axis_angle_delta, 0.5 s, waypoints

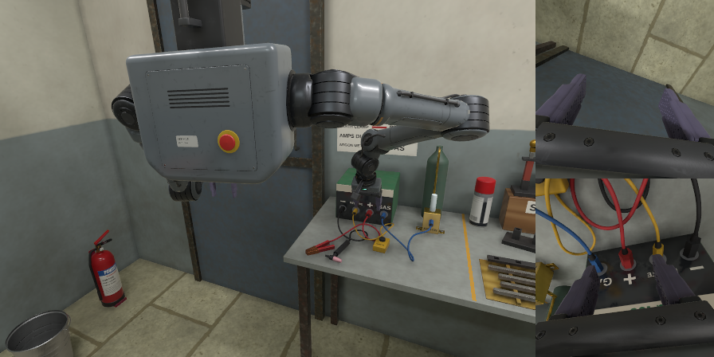R 463 -339 863, 40 -8 -91, 20 98 0, 69. L 568 298 823, 0 0 -100, 0 100 0, 94. Base. Camera -659 -318 1379, 89 29 -34, 29 -96 -6

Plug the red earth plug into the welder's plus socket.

right position: -6.0 1.1 5.5; rotation: 0.91 0.39 0.15 0.3; gripper: 9.4
left position: 0.0 0.0 0.0
